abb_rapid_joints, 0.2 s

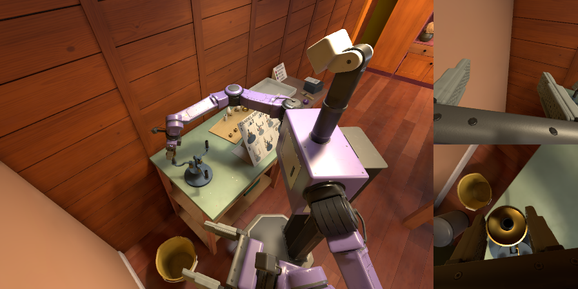R joints 90 36 86 75 56 86 11, 662 -202 213, 29 3 -96, 8 -100 -1, 53. L joints 145 120 77 138 79 55 -17, 433 363 546, 94 -34 -7, -35 -93 -13, 94. Torso joints 835. Base. Camera 380 496 1001, 3 -69 -72, -100 -1 -4
T_ROB_R: MoveAbsJ [90.3,36.1,86.5,74.7,56.4,86.2,10.9], vmax, fine, tool0;
T_ROB_R: g_MoveTo 53.2;
T_ROB_L: MoveAbsJ [144.9,119.8,77.1,137.6,79.5,54.9,-17.0], vmax, fine, tool0;
T_ROB_L: g_MoveTo 94.0;
Set_torso [835.2];
Set_base [0.0,0.0,0.0];

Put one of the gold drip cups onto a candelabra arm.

T_ROB_R: MoveAbsJ [89.9,36.5,86.2,75.5,55.7,85.5,11.7], vmax, fine, tool0;
T_ROB_R: g_MoveTo 49.4;
T_ROB_L: MoveAbsJ [144.9,119.7,77.1,137.6,79.4,54.9,-16.9], vmax, fine, tool0;
